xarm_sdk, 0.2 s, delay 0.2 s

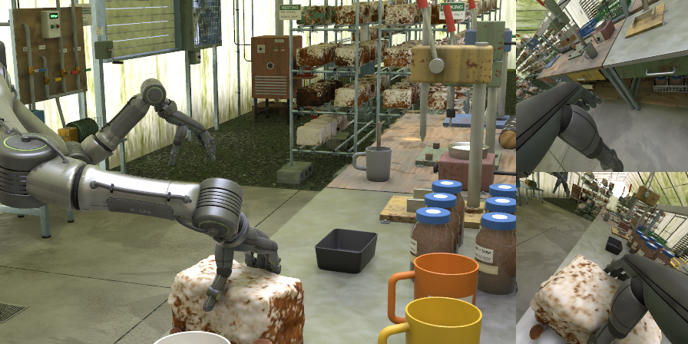R 439 -744 114, -1 24 -97, 81 57 13, 114, tips 18 -31 137, 25 130 145, 5 120 149, -15 119 145, -33 123 122. L 729 266 133, 0 0 -100, -100 0 0, 114, tips 18 13 147, 25 -124 148, 5 -124 149, -15 -125 145, -33 -123 122. Camera -66 -1944 631, 41 88 -23, 91 -42 -2
right.set_servo_cartesian([438.8, -744.1, 114.2, 172.3, -11.6, 126.3])
right.set_gripper_position(850)
right.move_thumb(18.3, -30.9, 137.0)
right.move_index(25.0, 130.1, 144.9)
right.move_middle(4.7, 120.0, 149.0)
right.move_ring(-14.8, 118.6, 144.6)
right.move_little(-33.0, 122.7, 122.5)
left.set_servo_cartesian([728.7, 265.7, 133.5, 179.9, 0.1, -90.0])
left.set_gripper_position(850)
left.move_thumb(17.9, 12.6, 147.0)
left.move_index(25.1, -124.1, 148.4)
left.move_middle(4.8, -124.5, 149.1)
left.move_ring(-14.9, -125.3, 144.6)
left.move_little(-33.4, -122.9, 122.4)

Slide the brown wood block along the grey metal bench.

right.set_servo_cartesian([448.6, -723.6, 112.6, 173.0, -11.9, 120.1])
right.move_thumb(17.0, -15.7, 143.5)
right.move_index(25.3, 124.0, 147.2)
right.move_middle(4.7, 119.2, 148.8)
right.move_ring(-14.8, 120.6, 144.8)
right.move_little(-33.0, 121.7, 122.5)
left.set_servo_cartesian([728.7, 262.9, 134.0, 179.9, 0.1, -90.0])
